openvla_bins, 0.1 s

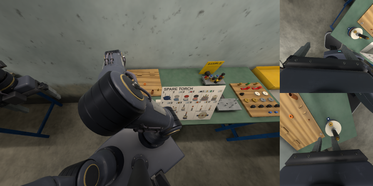R -117 -42 614, 0 52 86, -36 80 -48, 31. L -409 41 389, 0 52 86, 85 -45 27, 110. Base. Head -32 59. Camera 764, 0 -52 -86

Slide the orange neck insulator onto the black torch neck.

140 122 144 128 109 96 82 128 128 128 128 128 128 255 128 128 128 128 128
